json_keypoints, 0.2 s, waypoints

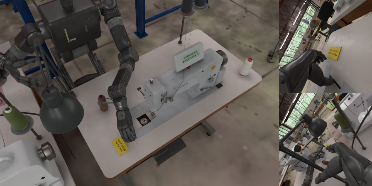R 369 -284 323, 28 94 -22, 89 -34 -31, 96, tips 15 -12 123, 21 106 124, 4 106 125, -13 107 122, -28 104 102. L 714 -51 25, 36 18 -92, -80 56 -21, 69, tips 15 -5 124, 21 -88 126, 4 -89 125, -12 -90 122, -27 -91 108. Camera 1186 -259 1051, -51 30 -80, 55 84 -3
{"right": {"points": [335.3, -396.4, 349.0, 317.3, -264.6, 341.0, 420.5, -303.7, 305.2], "thumb": [15.0, -12.0, 123.1], "index": [21.1, 105.6, 124.2], "middle": [4.0, 106.3, 125.3], "ring": [-12.5, 106.7, 121.6], "little": [-28.1, 104.4, 102.2]}, "left": {"points": [670.2, -71.9, 134.7, 678.2, -25.7, 15.6, 749.1, -75.7, 34.1], "thumb": [14.8, -4.9, 124.3], "index": [21.0, -88.5, 125.6], "middle": [4.1, -88.7, 125.1], "ring": [-12.4, -89.5, 121.6], "little": [-27.4, -91.3, 108.5]}}

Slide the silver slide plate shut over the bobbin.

{"right": {"points": [335.4, -396.8, 348.5, 317.5, -265.0, 340.2, 420.6, -304.3, 304.5]}, "left": {"points": [669.3, -64.3, 132.7, 677.8, -19.0, 13.4, 748.6, -68.8, 32.5], "thumb": [14.8, -5.2, 124.8], "index": [21.0, -89.4, 125.3], "middle": [4.1, -89.6, 125.3], "ring": [-12.5, -89.0, 121.6], "little": [-27.1, -91.4, 107.8]}}
